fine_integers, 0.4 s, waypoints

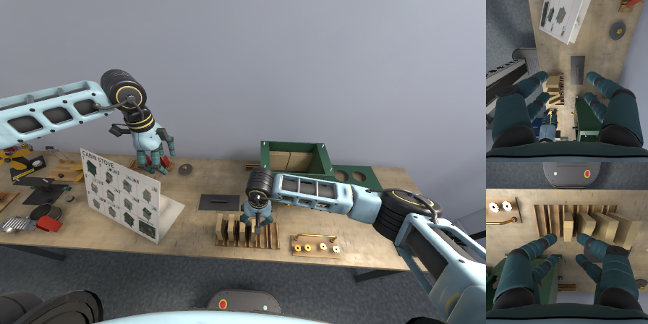R 375 -25 188, 0 -1 -100, -2 100 -1, 27, tips 19 -22 131, 19 22 131, -19 22 131, -19 -22 131. L 454 269 386, 0 0 -100, 100 0 0, 55, tips 18 36 131, 19 -35 131, -19 -36 131, -19 36 131. Base. Camera 131 7 786, 64 4 -77, 6 -100 0
37526,-2481,18809,-297,31395,-149,2732,1883,-2174,13071,1857,2178,13090,-1857,2155,13112,-1857,-2161,13082,45417,26928,38592,-22249,-22156,8,5482,1845,3560,13138,1857,-3542,13112,-1857,-3608,13125,-1857,3590,13141,0,0,0

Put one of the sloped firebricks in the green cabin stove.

37522,-2390,12617,100,31409,-54,2680,1883,-2176,13069,1857,2127,13082,-1857,2112,13105,-1857,-2166,13077,45423,26910,38586,-22249,-22156,-11,5432,1845,3540,13137,1857,-3508,13110,-1857,-3617,13118,-1857,3599,13134,6,-1,1
